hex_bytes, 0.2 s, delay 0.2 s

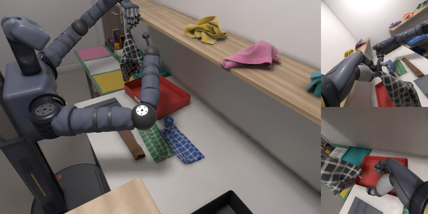R -72 525 1006, -59 67 45, 75 26 61, 58, tips 15 10 124, 21 83 125, 4 83 125, -12 84 122, -28 86 109. L -152 341 1110, 16 90 -41, -47 43 77, 0, tips 14 -38 125, 22 -49 125, 8 -50 126, -12 -47 121, -27 -49 109. Base. Camera 1588, 1 62 78, 100 -1 0

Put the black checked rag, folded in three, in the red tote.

85A7F18328B1785830634800800800800800800800800800800800800800800800800800800800800800FFC800800800800800800800800800800800800800800800800800800
